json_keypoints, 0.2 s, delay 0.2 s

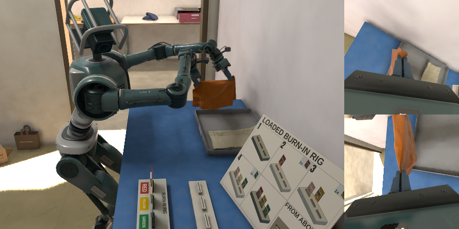R 497 169 207, 33 47 -82, 33 -87 -37, 3. L 693 227 208, 56 -7 -82, 19 -96 21, 2. Base. Camera 256 -1368 742, 7 90 -42, 100 -7 0
{"right": {"points": [457.8, 112.8, 305.9, 493.1, 179.0, 211.6, 500.6, 159.2, 203.2]}, "left": {"points": [625.1, 235.8, 306.5, 694.9, 216.7, 210.1, 690.5, 238.2, 205.3]}, "base": [0.0, 0.0, 0.000]}

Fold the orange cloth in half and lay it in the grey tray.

{"right": {"points": [496.8, 132.2, 274.5, 539.5, 205.7, 188.8, 543.0, 183.3, 175.4]}, "left": {"points": [669.7, 213.5, 273.8, 745.7, 192.5, 182.5, 746.1, 217.5, 180.5]}, "base": [0.1, -0.2, 0.000]}
